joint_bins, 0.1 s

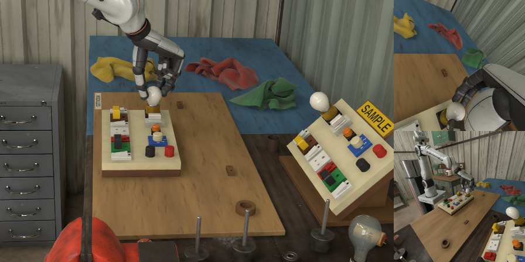R joints 10 3 110 19 46 -64, 615 -6 126, -1 1 -100, 92 38 -1, 36, tips 21 36 176, 34 93 178, 9 94 177, -14 60 80, -31 59 72. Torso joints 329. Base. Camera 55 -1556 755, 37 83 -41, 92 -38 6

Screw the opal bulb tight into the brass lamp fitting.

123 125 131 112 119 163 40 128 128 128 128 128 128 128 128 128 128 128 128 128 128 128 128 128 128 128
